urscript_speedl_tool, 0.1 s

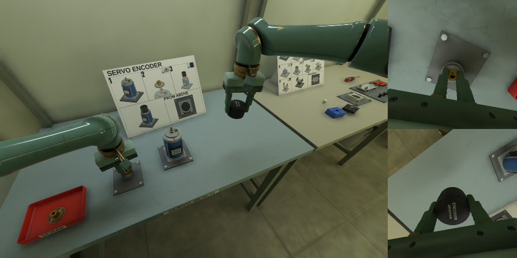R 149 302 424, 0 100 -2, -100 0 -7, 57. L -244 481 288, 0 100 0, -85 0 -53, 17. Base. Camera 1357, 0 69 73, 100 0 0

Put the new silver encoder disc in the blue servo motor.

speedl(in_tool([0.000, 0.000, 0.000, 0.00, 0.00, 0.00]), a=5) # right
rq_move(151) # right
speedl(in_tool([-0.002, -0.094, -0.185, 0.01, 0.00, 0.27]), a=5) # left
rq_move(255) # left
set_base([0.000, 0.000, 0.00])
